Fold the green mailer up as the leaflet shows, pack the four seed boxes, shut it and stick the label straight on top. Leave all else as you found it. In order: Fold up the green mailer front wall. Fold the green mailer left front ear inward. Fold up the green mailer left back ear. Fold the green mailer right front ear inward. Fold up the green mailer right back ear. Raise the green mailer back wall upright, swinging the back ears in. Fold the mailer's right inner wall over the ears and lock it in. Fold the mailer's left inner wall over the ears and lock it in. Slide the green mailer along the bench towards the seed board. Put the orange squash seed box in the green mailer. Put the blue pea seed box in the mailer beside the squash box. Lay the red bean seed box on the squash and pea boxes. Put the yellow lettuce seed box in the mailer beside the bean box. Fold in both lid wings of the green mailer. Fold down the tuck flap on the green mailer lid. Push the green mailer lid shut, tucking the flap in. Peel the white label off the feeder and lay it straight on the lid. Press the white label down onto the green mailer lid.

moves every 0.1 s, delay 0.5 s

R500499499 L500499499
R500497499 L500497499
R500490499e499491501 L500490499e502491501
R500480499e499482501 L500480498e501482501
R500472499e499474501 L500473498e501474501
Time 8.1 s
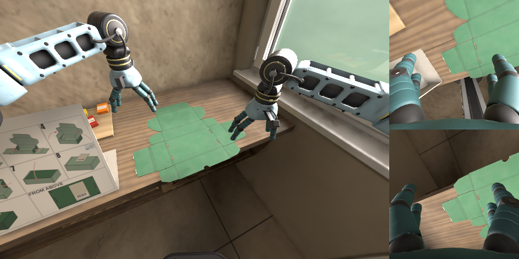C545 R552591334500600500400500499112t519434631i519566631m481566631r481434631e609545283 L453575353500600500600500501112t519566631i519434631m481434631r481566631e412533290 E499545

R500471498e499472501 L499471498e501472501
R500473498e499472501 L499473499e501473501
R499481499e499479501 L500480499e501480501
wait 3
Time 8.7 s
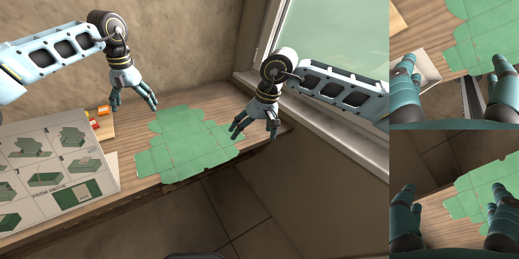C545 R553590334500600500400500499112t519434631i519566631m481566631r481434631e609545283 L453575353500600500600500501112t519566631i519434631m481434631r481566631e412533289 E499545

hold
B502495507
B506485522
B510473539
L503500501 B514463553
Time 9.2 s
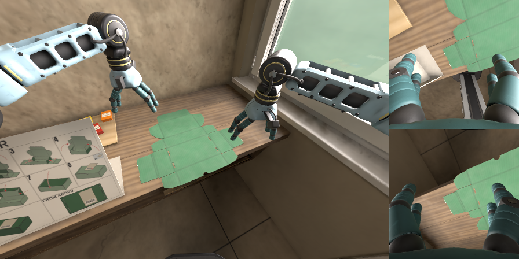C545 R552591334500600500400500499112t519434631i519566631m481566631r481434631e609546283 L453576353500600500600500501112t519566631i519434631m481434631r481566631e412533290 E499545

B518457562
B519455566
R500499499 B518457564
B516462556
B512471543
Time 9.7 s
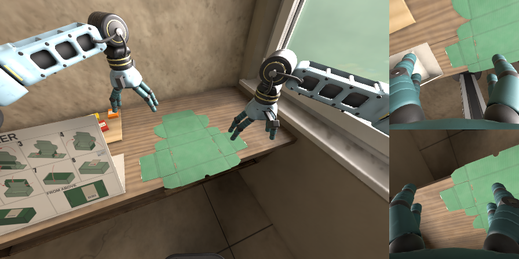C545 R553590334500600500400500499112t519434631i519566631m481566631r481434631e609546281 L453576354500600500600500501112t519566631i519434631m481434631r481566631e413533291 E499545

B507482526
hold
hold
hold
hold
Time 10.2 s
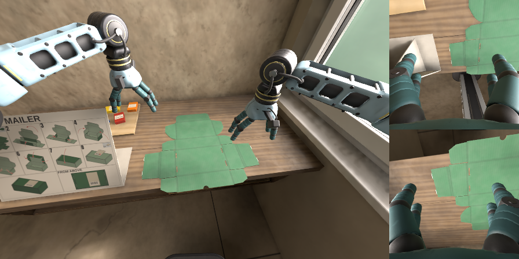C545 R552591334500600500400500499112t519434631i519566631m481566631r481434631e608546281 L453576353500600500600500501112t519566631i519434631m481434631r481566631e411533290 E499545

hold
hold
hold
hold
hold
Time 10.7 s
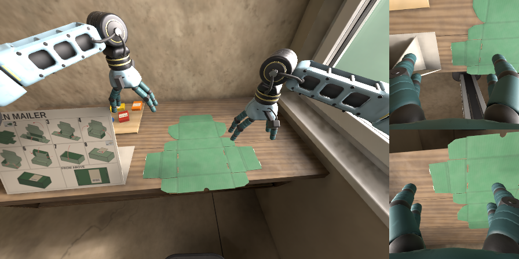C545 R553590334500600500400500499112t519434631i519566631m481566631r481434631e610545283 L453575353500600500600500501112t519566631i519434631m481434631r481566631e412533290 E499545

hold
hold
hold
hold
hold
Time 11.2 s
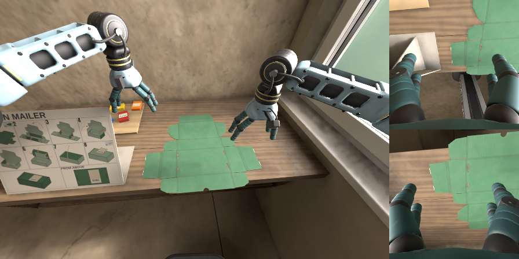C545 R553591334500600500400500499112t519434631i519566631m481566631r481434631e609546283 L453576353500600500600500501112t519566631i519434631m481434631r481566631e412533290 E499545

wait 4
R499500499500499500500
R495502499500497502500
R488506499499492505500
R479510498499486508500e495502505
R469513497499480512500e494502506
R460516496500475516500e492500507
R452518495501471520500e491503508
R445519494503468524500e490505509
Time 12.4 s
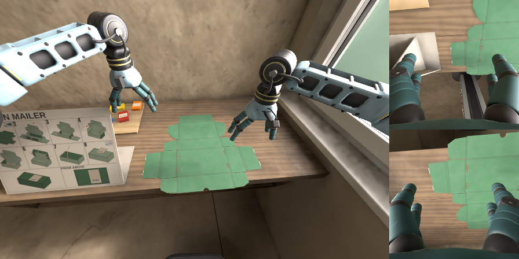C545 R552591334499600500400499497112t519434631i519566631m481566631r481434631e609546283 L453576353500600500600500501112t519566631i519434631m481434631r481566631e412533290 E499545

R438519493505466528500e487505511
R433519493509465531500e487507511
R431517494514465534500e485508512
R431515497519468535500e484509512
R433514502525472535500e483510512
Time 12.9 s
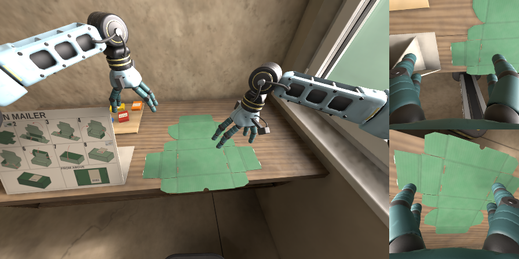C545 R536597333479598495409479464112t519434631i519566631m481566631r481434631e606546286 L453575353500600500600500501112t519566631i519434631m481434631r481566631e412533290 E499545

R437514508531478534500e482512512
R444516515536484531500e482513511
R452519522541492526500e480513511 Le502499501
R462521530543503520500e480515511
R472520535537518515500
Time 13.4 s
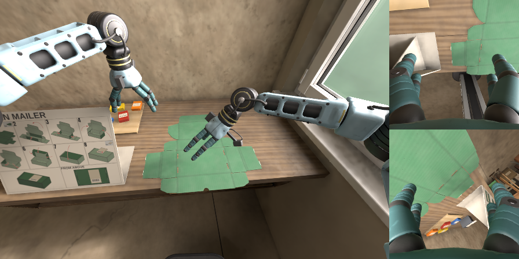C545 R506605331441580490455457422112t519434631i519566631m481566631r481434631e600549291 L453575353500600500600500501112t519566631i519434631m481434631r481566631e412533290 E499545

R484513535518535514500e487525505
R497508529495549516500e494530501
R512508524476556515500e497528499
R527510524470555509500e499522498
R540510528471548499500e498514499
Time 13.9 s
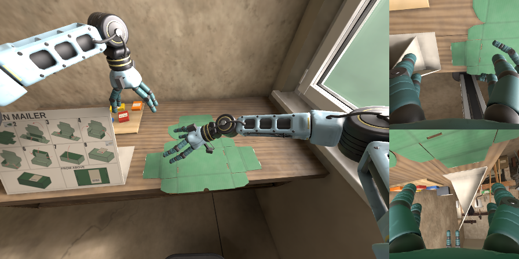C545 R483612341415551515480495402112t519434631i519566631m481566631r481434631e592554296 L453576353500600500600500501112t519566631i519434631m481434631r481566631e412533289 E499545

R550510529473540489500e498506500
R552509523473530483500e498499501
R548508509471521482500e497495502
R541505494469514483500e497494502
R535502482467508485500e497495502
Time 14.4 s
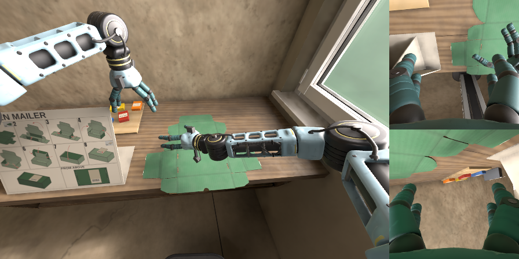C545 R486616355436544563424477439112t519434631i519566631m481566631r481434631e589564297 L453576353500600500600500501112t519566631i519434631m481434631r481566631e412533289 E499545

R533499475466504486500e498497501
R535497472466501487500e498499501
R538496474469501487500e499501500
R539496478474501488500e501502499
R537496482479502489500e501503499
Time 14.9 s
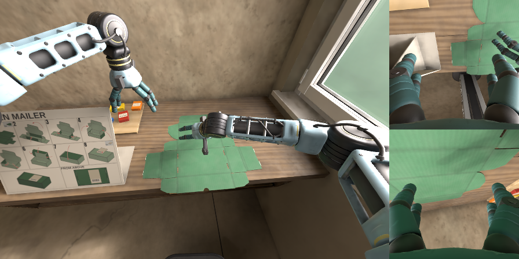C545 R507620361474580554403482482112t519434631i519566631m481566631r481434631e589564297 L453576353500600500600500501112t519566631i519434631m481434631r481566631e412533289 E499545

R532496486483502491500e499504500
R524497489487502493500
R515498493492501495500
R508498496
hold
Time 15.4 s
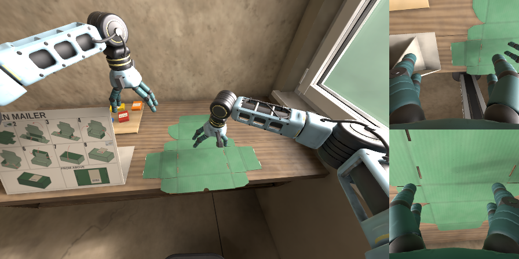C545 R522620350492599515401493490112t519434631i519566631m481566631r481434631e589563297 L453576353500600500600500501112t519566631i519434631m481434631r481566631e412533289 E499545

hold
hold
R500500499
hold
R500500498
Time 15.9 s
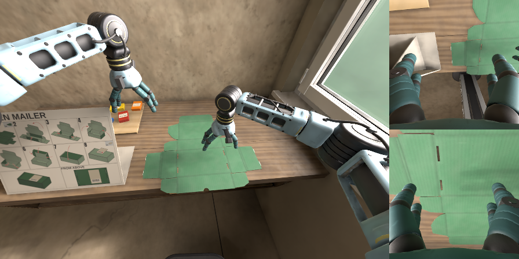C545 R530619346500600500400500492112t519434631i519566631m481566631r481434631e590564296 L453576353500600500600500501112t519566631i519434631m481434631r481566631e412533289 E499545

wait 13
L503501499500501499500
L511505498500502497500
L524511496500504493500
L539518493500506488500e504508505
L554524489500507483500e504510506
L569529482498508478500e505511506
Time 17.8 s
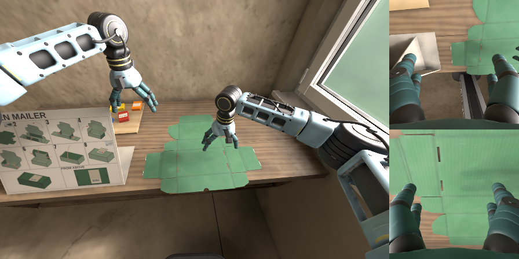C545 R531619346500600500400500492112t519434631i519566631m481566631r481434631e590564296 L453576353500600500600500501112t519566631i519434631m481434631r481566631e412533289 E499545

L583531473496508473500e506515508
L594530462493506467500e506517508
L601526451489500463500e506522509
L603520442481492460500e505525508
L601511437472482459500e505529508
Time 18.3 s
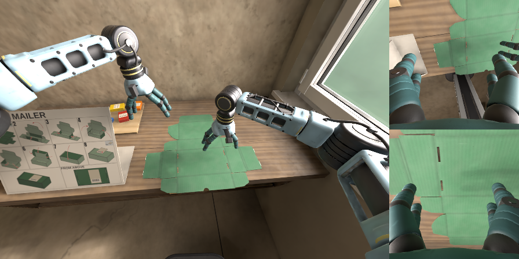C545 R531619346500600500400500492112t519434631i519566631m481566631r481434631e590564296 L467582351515599499599485494112t519566631i519434631m481434631r481566631e413535291 E499545

L594503435463474460500e505531507
L584497437455468463500e505534506
L570495443447462468500e503539504
L555500451437457476500e505541503
L539510464422450484500
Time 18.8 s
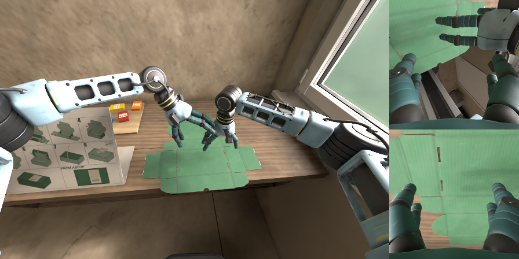C545 R530619346500600500400500492112t519434631i519566631m481566631r481434631e590564296 L509594332559579485580440499112t519566631i519434631m481434631r481566631e415542294 E499545

L523517482410447491500
L511519502407445494500e507528500
L500518518411444495500e510512502
L491519524418441495500e513499505
L482523522425440495500e515493506
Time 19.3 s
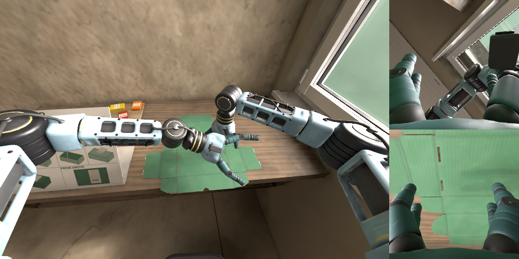C545 R530619346500600500400500492112t519434631i519566631m481566631r481434631e589564296 L542592308595530488527443578112t519566631i519434631m481434631r481566631e418555297 E499545

L473527514433438495500e515493506
L465529506440438496500e514491506
L458529497449439497500e515492505
L453527490457440499500e513491505
L451523485466443501500e515493504
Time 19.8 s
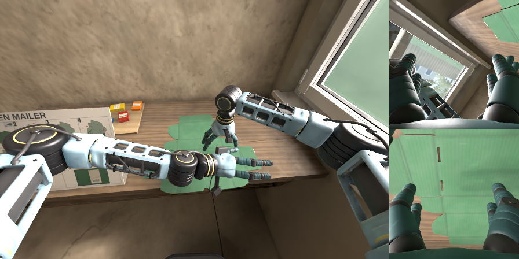C545 R530619346500600500400500492112t519434631i519566631m481566631r481434631e589564297 L545600313588535532453561564112t519566631i519434631m481434631r481566631e421565297 E499545

L450518482474447503500e512492504
L452513482481452504500e512494503
L456507482487457505500e511495503
L461503484491464505500e509495502
L468500485495470505500e509497502
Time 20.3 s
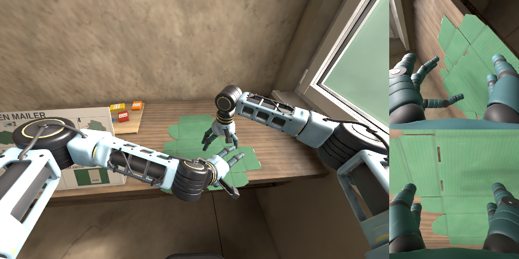C545 R530619346500600500400500492112t519434631i519566631m481566631r481434631e589564297 L528613314549569553451573452112t519566631i519434631m481434631r481566631e427562299 E499545

L474499488497477505500e508498501
L482498492499484504500e506499501
L489498495500491503500e503498501
L495499498500496501500e502499500
L498499499
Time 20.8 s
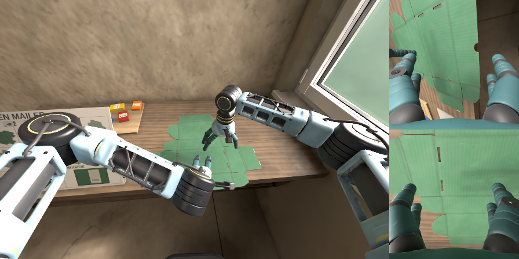C545 R530619346500600500400500492112t519434631i519566631m481566631r481434631e589564297 L508618307510584554493554416112t519566631i519434631m481434631r481566631e431560301 E499545

hold
hold
hold
hold
L500499498
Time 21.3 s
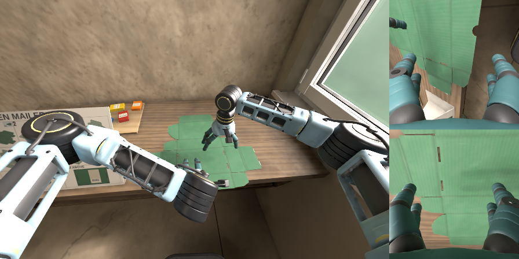C545 R530619346500600500400500492112t519434631i519566631m481566631r481434631e589564297 L502617305496585553506553415112t519566631i519434631m481434631r481566631e433559301 E499545

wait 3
R499502499 L500503500t500497500i500502500m500502500r500497500
R498506500 L500506500t500494502i500509503m500509503r500491503
R498508500 L500509501t500496500i500504500m500504500r500496500
R498509500 L501509501t500492502i500513503m500513503r500487503
R498509500 L501509501t500481503i500530503m500530503r500470503
R498509500t500501501i500498501m500498501r500502501 L501509500t500498499i500501499m500501499r500499499
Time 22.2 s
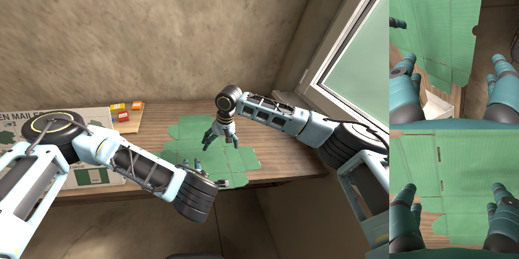C545 R530619346500600500400500492112t519434631i519566631m481566631r481434631e589564297 L502617305496585553506553415112t519566631i519434631m481434631r481566631e433559301 E499545

R498509500t500505501i500493502m500493502r500507502 L501509500t500502498i500496497m500495497r500505497
R498509500t500501500i500499500m500499500r500501500 L501509500t500505497i500490496m500490496r500510496
R498509500t500503501i500495502m500495502r500505502 L501509501t500499499
R498509501t500499499i500501499m500501499r500499499 L501509501i500502499m500501499r500498499
R498508501t500499499i500502499m500502499r500498499 L501509501t500496500i500503500m500503500r500497500
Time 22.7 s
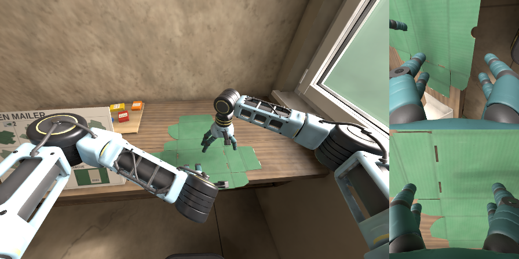C545 R530623346500600500400500492112t519434631i519566631m481566631r481434631e588566297 L502621305496585553506553415081t519551634i519454635m481454635r481546635e434561301 E499545

R498508501 L501509500t500493501i500511501m500511501r500489501
R498508500 L501509501t500480500i500529499m500530499r500471499
R498509500 L501510501t500497499i500503499m500503499r500497499
R498509500 L501510501t500499499i500498499m500499499r500502499
R498509500 L501509500t500503498i500493498m500493498r500507498
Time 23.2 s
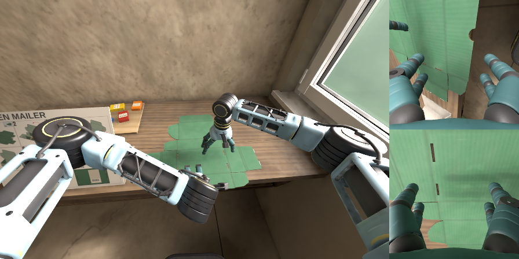C545 R529627347500600500400500492108t519437632i519562632m481562632r481438632e587567297 L503625306496585553506553415091t519554631i519447631m481446631r481553631e434563301 E499545

R498509500 L501509501t500496500i500503500m500503500r500497500e503501500
R498508500 L501508501t500498498i500501498m500500498r500499498
R498505500 L500506500m500500498
Li500498498r500502498
hold
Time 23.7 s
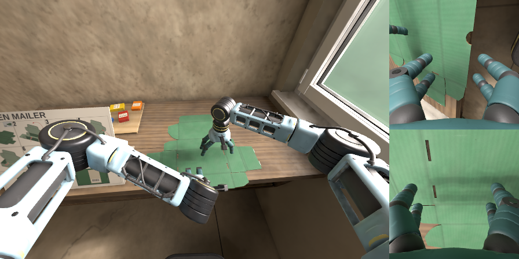C545 R528631347500600500400500492112t519436631i519564631m481564631r481436631e586569297 L503630307496585553506553415071t519545631i519457631m481457631r481543631e435565301 E499545

R500500499
hold
hold
R500508499 Lt500498499i500503500m500502500r500497500
R499516499500501500500 L500501499t500492499i500513499m500512499r500487499
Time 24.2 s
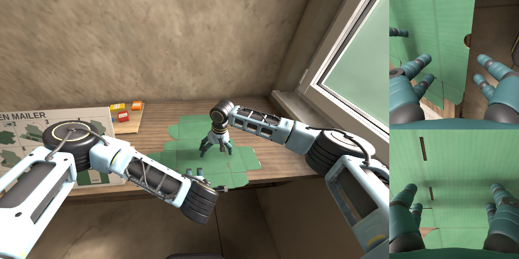C545 R528633348500600500400500492112t519436631i519564631m481564631r481436631e585571297 L504632307496585553506553415069t519542629i519458629m481458629r481542629e436566301 E499545

R499520499 Lt500496491i500505491m500504491r500495491
R500518499t500501500 L500502500t500493499i500512498m500512498r500488498
R500519499499500500500r500501500 L499502501t500503498i500496495m500497495r500504495
Rt500502501r500502501 L499503502t500497493i500500493m500501493r500500493
Lt500499492
Rt500503502r500503501 L500502502t500497493i500502493m500502493r500498493
Rt500504502 L500502503t500495494i500505494m500505494r500495494
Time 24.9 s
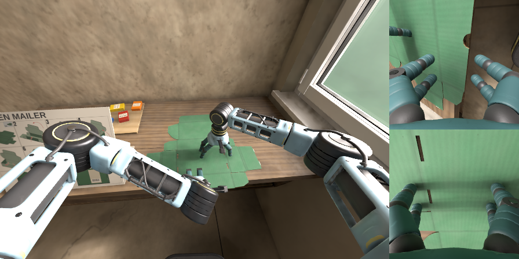C545 R528636348500600501400500493112t519435630i519564631m481564631r481435631e584572298 L504633307496585553506553415056t519537627i519465627m481464627r481535627e436566301 E499545

Rr500504501 L500502503t500494494i500506494m500506494r500494494
L500503502t500494495i500505495m500505495r500495495
Rt500505502r500504502 Lt500496497i500504496m500504496r500496496
L500502502t500495498i500508497m500508497r500492497
Rr500505502 Lt500499499i500501499m500501499r500499499
